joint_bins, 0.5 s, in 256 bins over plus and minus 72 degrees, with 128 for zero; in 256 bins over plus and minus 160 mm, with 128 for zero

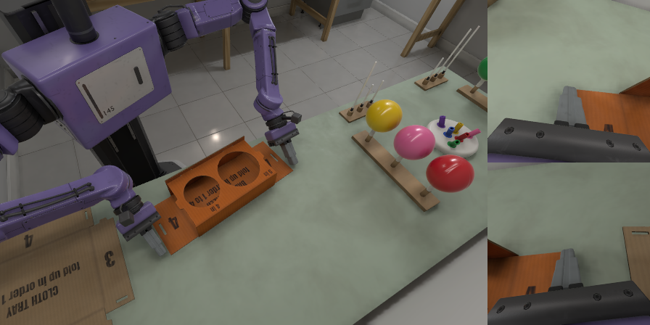R joints 96 65 59 140 -8 92 76, 467 -226 21, 75 -14 -64, -19 -98 0, 0. L joints 113 62 44 115 25 32 65, 591 241 21, 73 -24 -64, -32 -95 0, 0. Torso joints 634. Base. Camera 745 -266 714, -33 47 -82, 79 61 3

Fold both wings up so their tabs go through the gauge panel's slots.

129 124 129 127 130 131 128 0 129 127 129 130 128 131 128 0 128 128 128 128
